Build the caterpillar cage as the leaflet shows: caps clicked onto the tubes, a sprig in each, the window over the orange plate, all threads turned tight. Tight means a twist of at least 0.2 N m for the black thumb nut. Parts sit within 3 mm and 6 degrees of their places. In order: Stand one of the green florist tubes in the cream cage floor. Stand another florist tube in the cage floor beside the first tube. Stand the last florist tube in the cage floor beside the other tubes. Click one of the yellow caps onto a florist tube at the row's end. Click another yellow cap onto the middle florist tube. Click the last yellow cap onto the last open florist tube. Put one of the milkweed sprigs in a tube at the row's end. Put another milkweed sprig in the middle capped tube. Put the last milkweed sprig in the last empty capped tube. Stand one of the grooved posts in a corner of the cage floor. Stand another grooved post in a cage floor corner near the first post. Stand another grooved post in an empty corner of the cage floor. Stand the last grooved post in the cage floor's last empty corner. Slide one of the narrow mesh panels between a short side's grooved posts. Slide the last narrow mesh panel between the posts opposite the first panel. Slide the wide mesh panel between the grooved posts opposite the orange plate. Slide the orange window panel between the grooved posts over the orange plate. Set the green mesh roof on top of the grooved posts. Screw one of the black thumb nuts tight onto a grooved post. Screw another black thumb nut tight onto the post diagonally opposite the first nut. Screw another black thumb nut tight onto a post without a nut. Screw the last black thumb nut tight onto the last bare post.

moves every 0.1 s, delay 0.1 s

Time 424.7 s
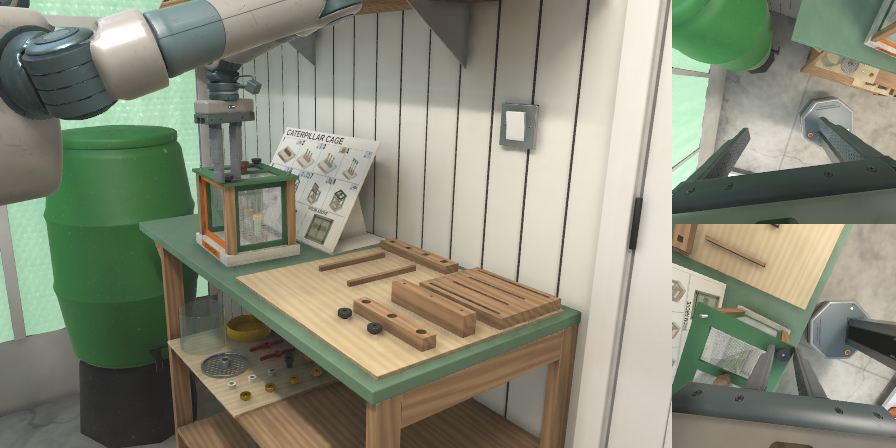C515 R439564575500600500451500413035e496472517 L306532623500600500586500449128e228493606

R500499499500428500500
R500499498500428500500e503511501
R500499498500427500500
R500500498500427500500e503509500
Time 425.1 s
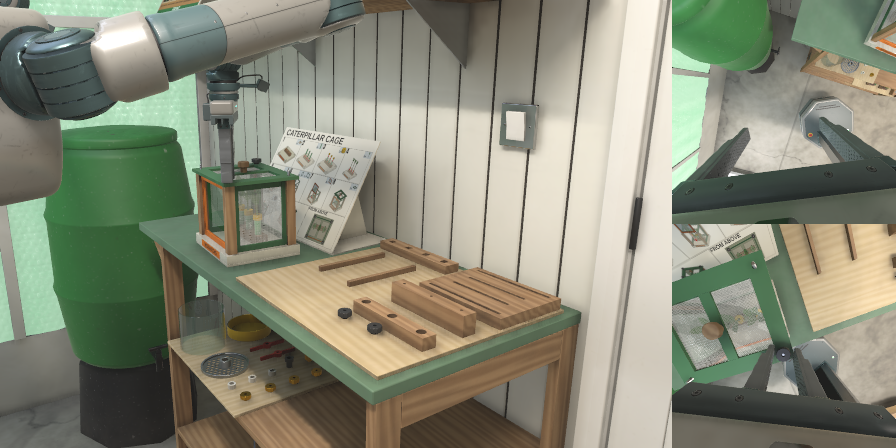C515 R439564575500600500528500404035e497476517 L306532623500600500586500449128e228493606

R500500499500428500500
R501499499500428500500e502509501
R501499499500432500500
R501499498500450500500
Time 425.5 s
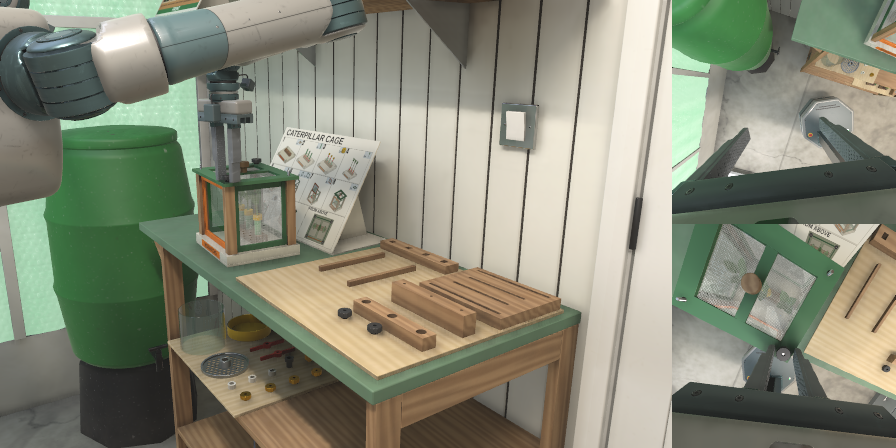C515 R439564575500600500589500454035e498479516 L306532623500600500586500449128e228493606

R500500498500472500500
hold
R500499499500497500465
R500499499
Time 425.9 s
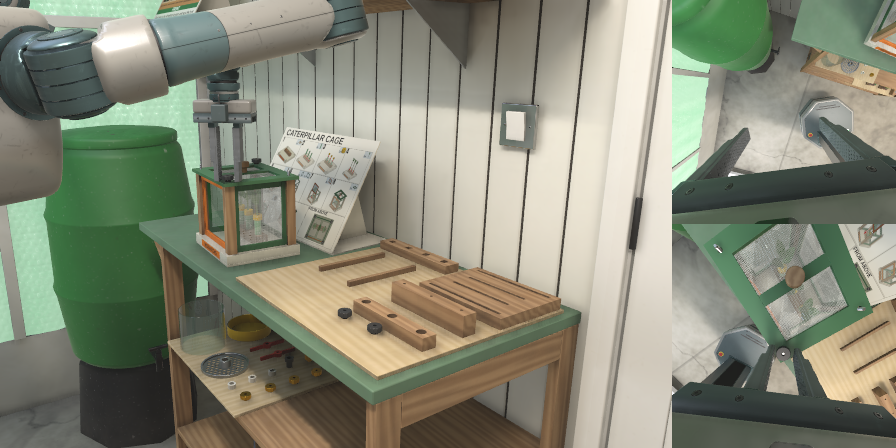C515 R439564575500600500599500487035e499480517 L306532623500600500586500449128e228493606

hold
hold
R500499498500504500500
R500499498500523500500e499496500
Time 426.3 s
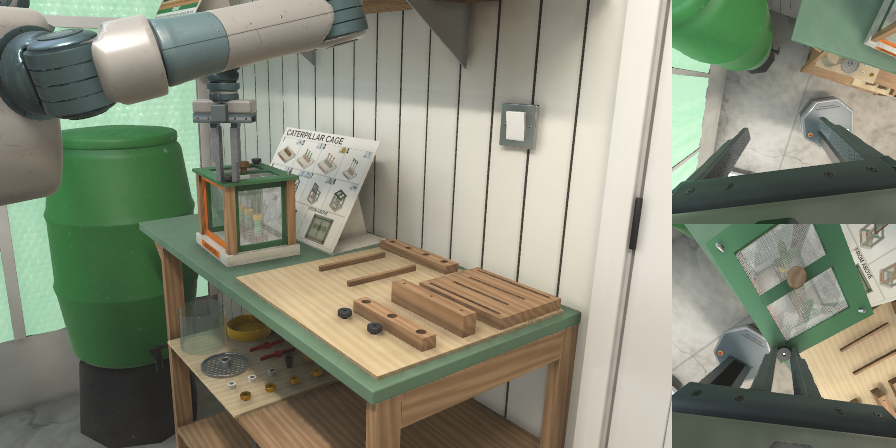C515 R439564575500600500599500486024e498480517 L306532623500600500586500449128e228493606

R500499498500545500500
R501499498500562500500e498492500
R501499498500569500500
R501499498500571500500e497489500
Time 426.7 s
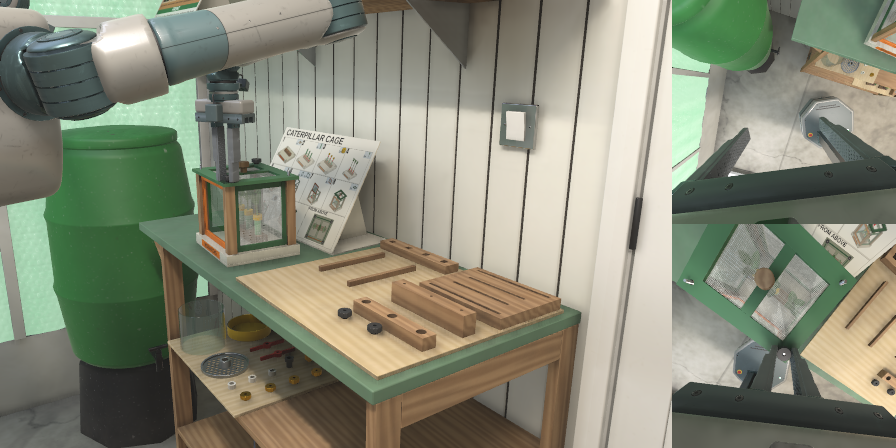C515 R439564575500600500576500435024e498478517 L306532623500600500586500449128e228493606

R501499498500572500500
R501499499500573500500
R500499499500573499500e496490502
R500499498500573499500
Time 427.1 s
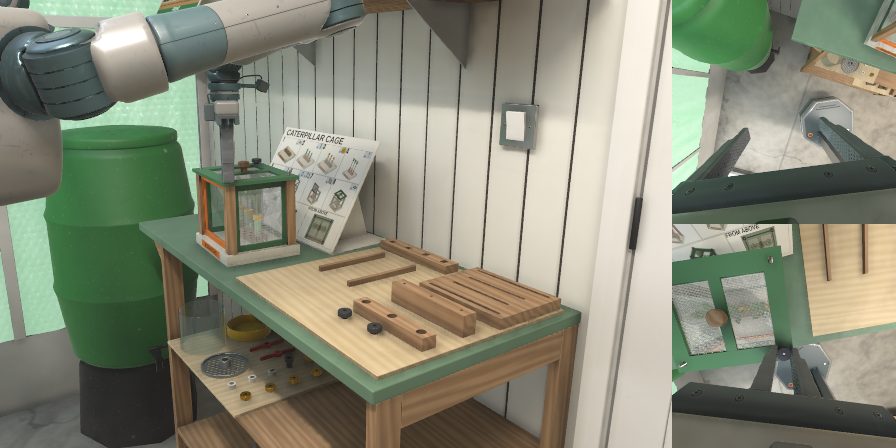C515 R439564575499600500506500400024e497475516 L306532623500600500586500449128e228493606

R500499498500572499500e495488502
R501499498500572499500
R501499498500573500500e495487501
R501499498500573500500
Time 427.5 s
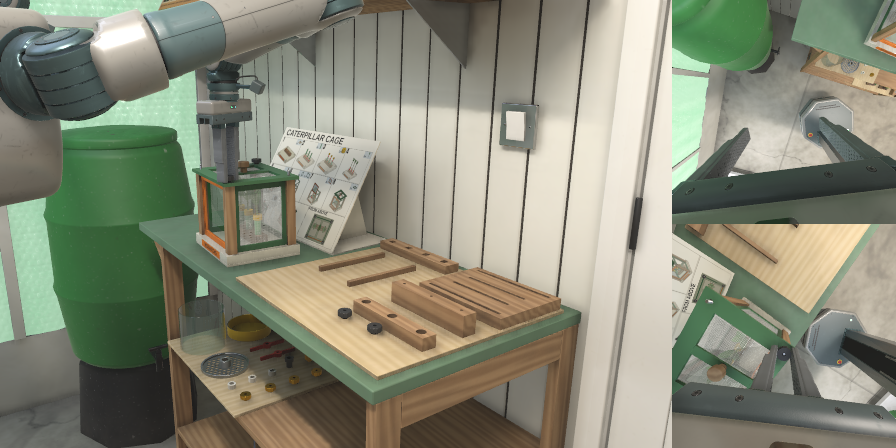C515 R439564576500600500432500427024e496471516 L306532623500600500586500449128e228493606

R501499498500573500500
R501499498500572499500e493488504
R501499498499572499500
R500499498499573499500e492485504
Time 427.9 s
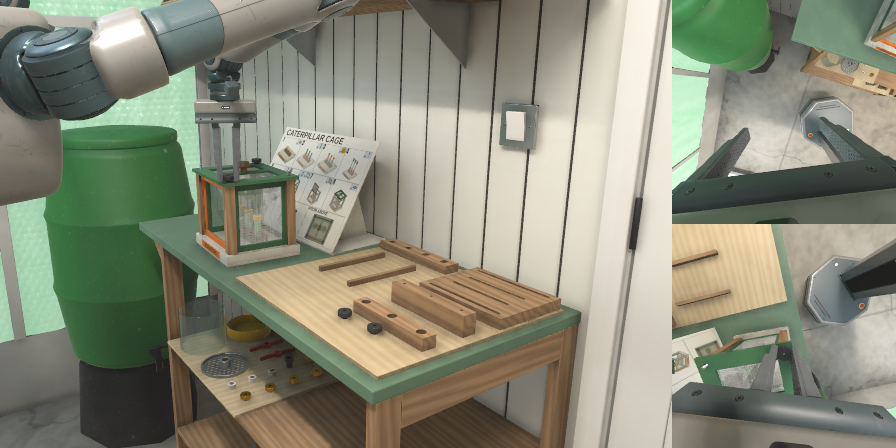C515 R439564576499600500400499499024e494467517 L306532623500600500586500449128e228493606

R500499498499573499500
R500499498500573499500
R501499498500571499500e491485503
R500499498500563500500
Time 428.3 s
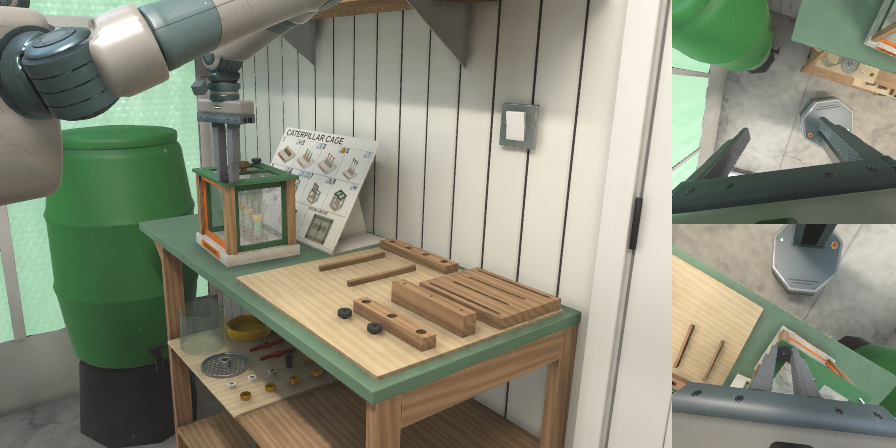C515 R439564576500600500430500571024e492463517 L306532623500600500586500449128e228493606

R500499498500553500500
R500499498500546500500
R500499498500541500500e493490503
R500499498500529500500
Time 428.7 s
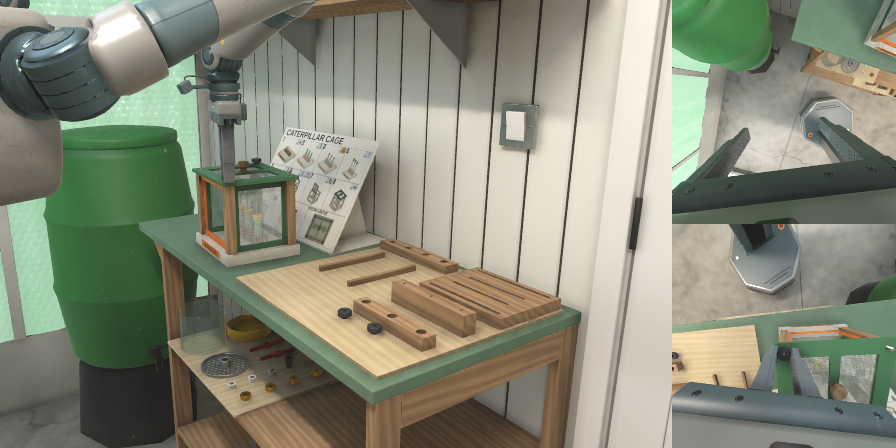C515 R439564575500600500478500597024e490459517 L306532623500600500586500449128e228493606

R500499498500517500500
hold
hold
hold
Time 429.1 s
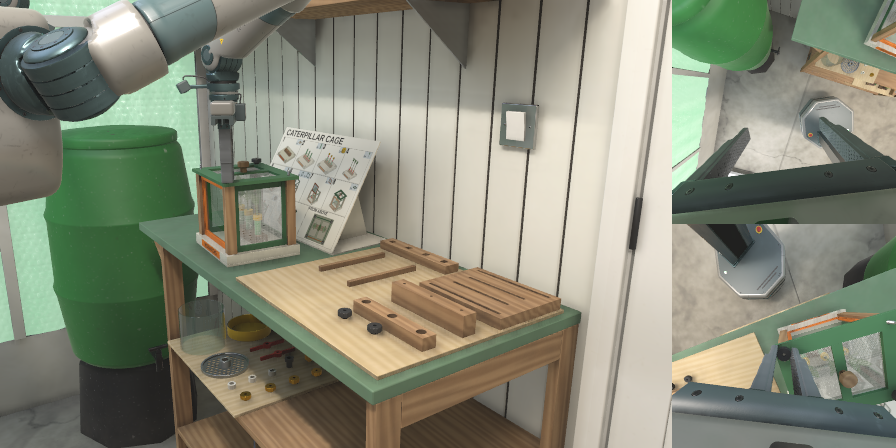C515 R439564575500600500491500600024e489458518 L306532623500600500586500449128e228493606

hold
R501499498500501500520
hold
hold
hold
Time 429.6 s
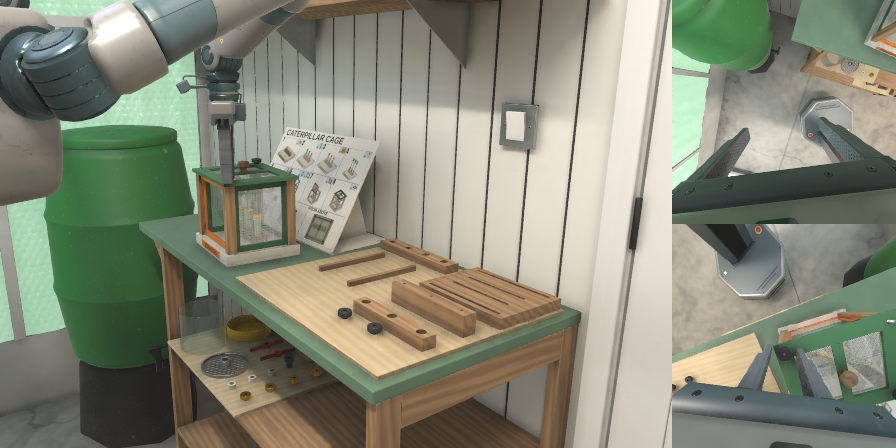C515 R439564575500600500492500600044e489458518 L306532623500600500586500449128e228493606

hold
hold
R500491498
R501482497
R504476494500499500500
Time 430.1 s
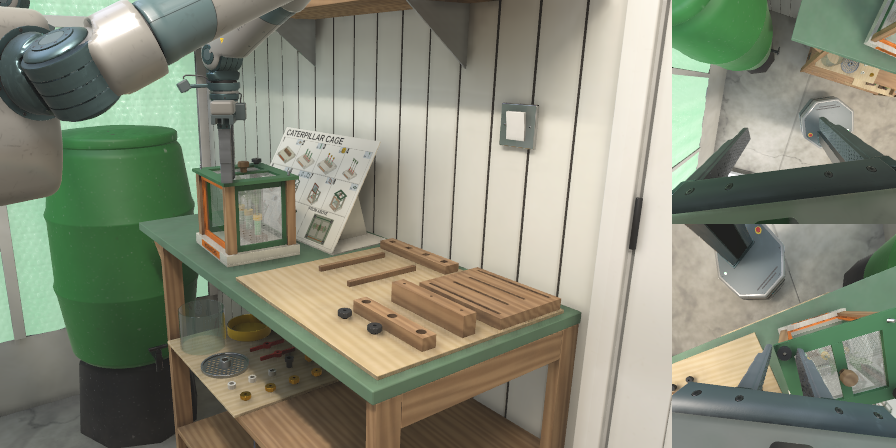C515 R439562575500600500492500600044e489457517 L306532623500600500586500449128e228493606

R509477489500497500500
R517486480500495500500
R525495471501493500500
R533506461501490500500
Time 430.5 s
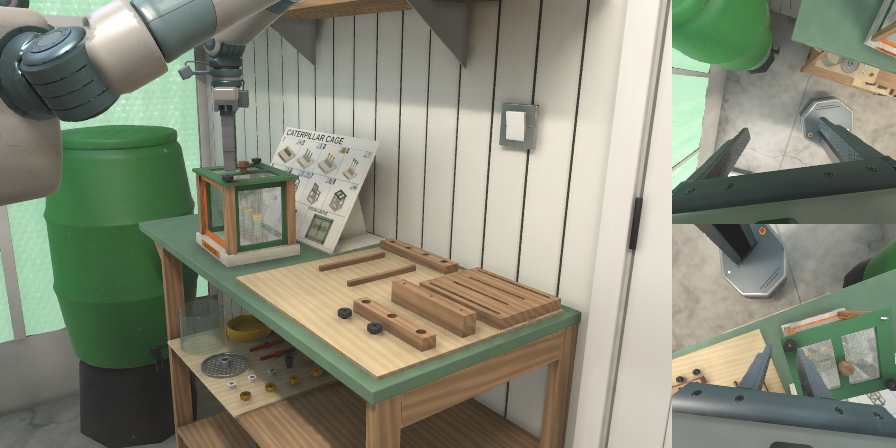C515 R444557571500600500488500599044e492455509 L306532623500600500586500449128e228493606

R539515454501488500500e535530446
R542522450500487500500e537540441
R542526448500486500500e536552438
R542528448500486500500e529548436
